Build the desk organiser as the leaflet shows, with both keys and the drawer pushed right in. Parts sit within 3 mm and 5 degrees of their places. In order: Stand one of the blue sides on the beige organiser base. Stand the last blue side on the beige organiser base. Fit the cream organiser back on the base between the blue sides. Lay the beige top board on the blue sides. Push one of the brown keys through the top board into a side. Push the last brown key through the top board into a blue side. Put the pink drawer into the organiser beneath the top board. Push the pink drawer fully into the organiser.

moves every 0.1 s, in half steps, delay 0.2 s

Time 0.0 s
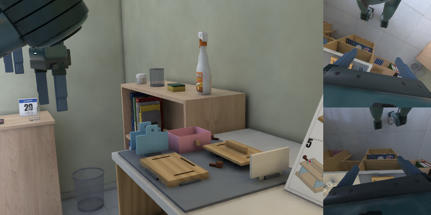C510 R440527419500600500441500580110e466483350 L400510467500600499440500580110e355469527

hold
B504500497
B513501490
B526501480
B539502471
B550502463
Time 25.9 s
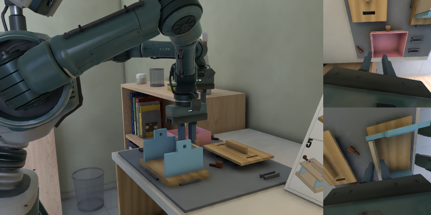C510 R516568466499600500410499457019e508479401 L531554521499600500402499479030e462496551

R539458515 L530510541500462500500
R564472523 L526522535502462501500
R584486532 L519538526502462501500
R593502536 L514550519500462500500
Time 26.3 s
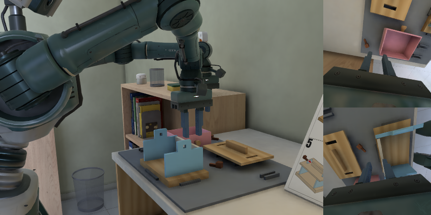C510 R522559468499600500410499456032e506476400 L538555530499600499411499455030e464497548

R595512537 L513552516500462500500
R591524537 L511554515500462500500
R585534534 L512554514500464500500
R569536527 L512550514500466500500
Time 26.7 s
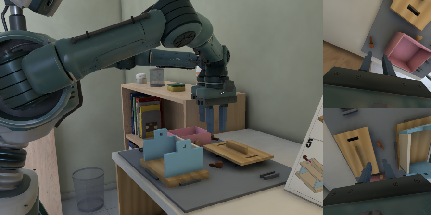C510 R539559475499600500410499457032e508484410 L540564533499600499424499434030e467503546

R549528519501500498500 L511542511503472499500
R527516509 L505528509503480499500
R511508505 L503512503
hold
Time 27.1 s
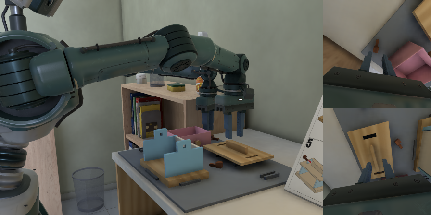C510 R554566481498600500410498457032e508497423 L543575536499600500444499417030e469508543

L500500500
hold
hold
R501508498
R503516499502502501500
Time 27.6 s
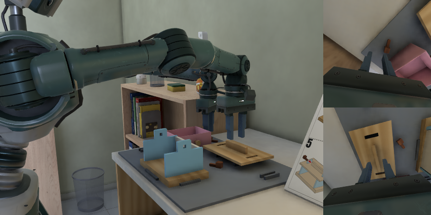C510 R555567481499600500410499457032e507499425 L543576537499600500446499416030e469509543

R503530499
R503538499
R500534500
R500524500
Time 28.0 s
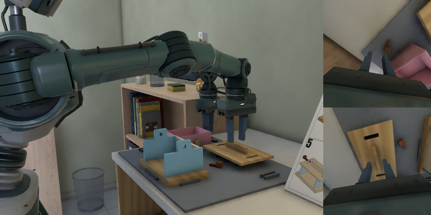C510 R555569481499600501410499457032e507501425 L543576537499600500446499416030e469509543

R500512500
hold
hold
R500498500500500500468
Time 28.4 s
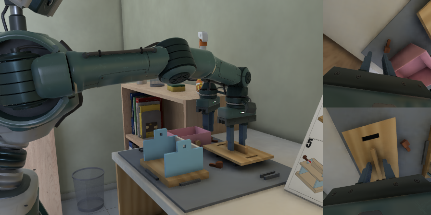C510 R555575481499600501410499457032e507504426 L543576537499600500446499416030e469509543

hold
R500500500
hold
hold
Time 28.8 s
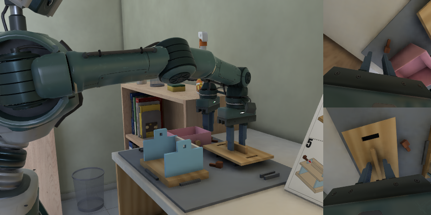C510 R555575481499600501410499457032e508504425 L543576537499600500446499416030e469509543

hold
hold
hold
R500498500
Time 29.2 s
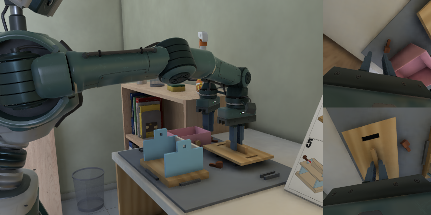C510 R555575480499600501410499457010e508504425 L543576537499600500446499416030e469509543

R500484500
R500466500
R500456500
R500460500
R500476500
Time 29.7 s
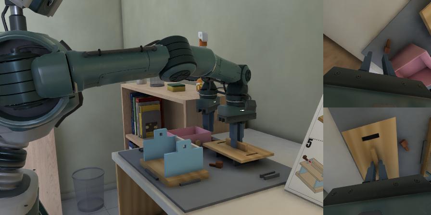C510 R555573480499600501410499457009e508502425 L543576537499600500446499416030e469509543

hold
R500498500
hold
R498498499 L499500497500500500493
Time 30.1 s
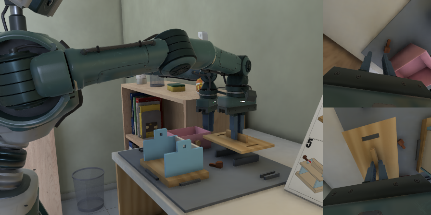C510 R556567480499600501410499457009e507499425 L543576537499600500446499416030e469509543

R489490495 L500498485500498500500
R480478491 L498496473500496500500
R461456483 L498494464501494498500
R444440478e500424444 L497496466
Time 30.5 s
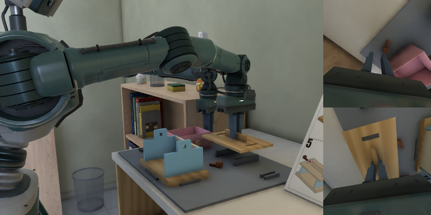C510 R555566480499600501410499457009e508498423 L543576536499600500446499416023e469509543

R433432473 L496496479
R426436470
R417452466 L500500500500498500500
R409472463
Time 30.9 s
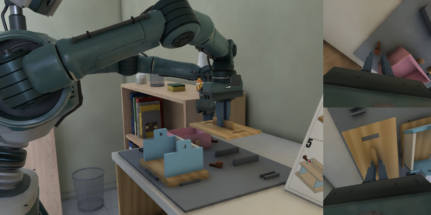C510 R544555476499600501410500457009e508484412 L542575529500600500448500414023e469508543

R404490461
R404502461
R405510463
R412514467497500501500
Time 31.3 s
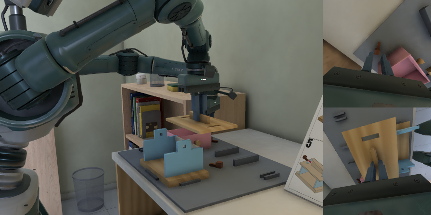C510 R523548468499600501410500457009e505473399 L542575529500600500449500414023e469508543

R433512473
R458508482
R482502492
hold
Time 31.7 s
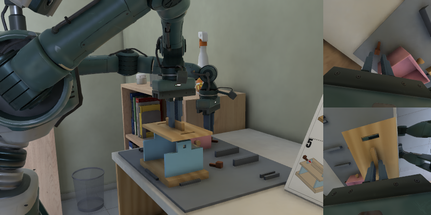C510 R507551461499600500410500457009e502468393 L542575529500600500449500414023e469508543

R499500502
hold
R500500500
hold
R500502500 L500506500
R498510499502500501500 L500518500
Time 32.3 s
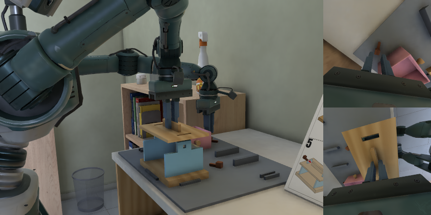C510 R505551461499600500410499457009e502467392 L542575529500600500449500414023e469508543

R498516499 L500530500498502499500
R498520499502500501500 L502532501
R500522500 L499524502
R500524500
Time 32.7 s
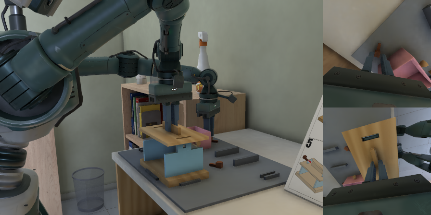C510 R505553461499600501410499457009e502468392 L542578529500600500449500414023e469510543

R500524500 L500502500
R500522500
R500516500
hold
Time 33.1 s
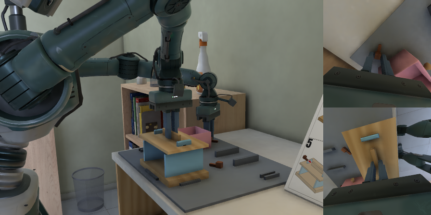C510 R505559461498600501410499457009e504470393 L542581529500600499448500414023e469511542

hold
L500500500500500500477
hold
hold
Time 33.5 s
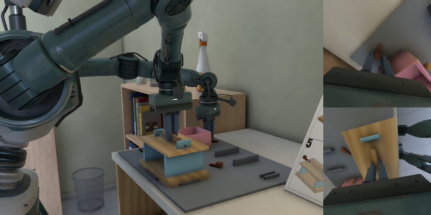C510 R505560461499600501410499457009e504471394 L542581529500600499448500414023e469511542

hold
L500498500
L500484500
L500468500
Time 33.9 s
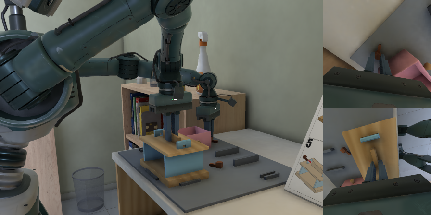C510 R505560461499600501410499457009e504471394 L542581529500600499448500414015e469511542

L500458500
L500462500
L500476500
hold
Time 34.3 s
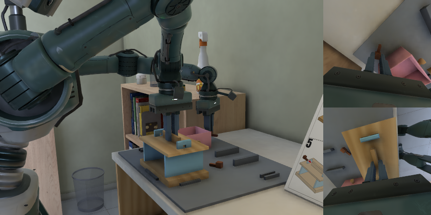C510 R505560461499600501410499457009e504471394 L542576529501600499448500414015e469509543

hold
hold
R500502500500500500512
hold
hold
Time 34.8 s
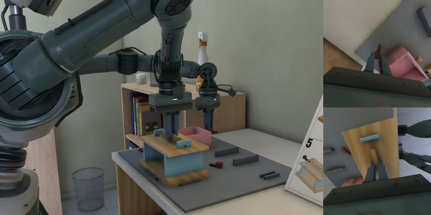C510 R505560461499600501410499457009e504471394 L542573530500600499449500414015e469507543

hold
R500492500 L500492500500502500500
R500476500 L500476500500504500500
R502466501500500500509 L495450496500510500500e496468505
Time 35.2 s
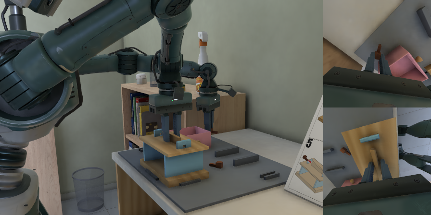C510 R505560461499600501410499457021e504471394 L542573529500600499448500414015e469507543

R506464502 L489424491500518500500e490450509
R523472501500494500500 L471420477500524500500e480448522
R549484503500484500500 L446440453500528500500
R576494504500476500500 L425466435500528500500
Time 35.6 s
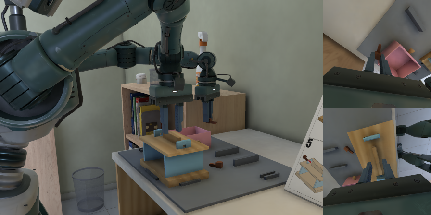C510 R506553461499600501410499457030e503469392 L541561528501600500440500420015e468501544

R597502507500470500500 L417486430500524500500
R600522506500466500500 L415496429499522502500
R585554506501464498500 L414502426499522502500
R567580505501464498500 L415504424500524500500
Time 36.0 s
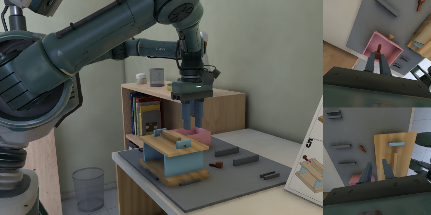C510 R523553462498600501419499441030e506474392 L525555515501600500426501432015e461493552

R557592505501464498500e520558528 L415506424500524500500
R544582504499470497500e515552526 L416510427499522502500
R532560503499478497500e509538519 L418512428499522502500
R518536503501488498500 L431512438500518500500
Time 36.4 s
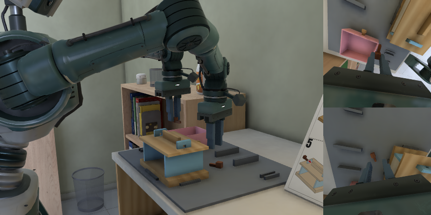C510 R535567463498600501435499424030e511486397 L509555501501600500417501444015e457491556

R508514501 L451508457500514500500
L472506475
hold
hold
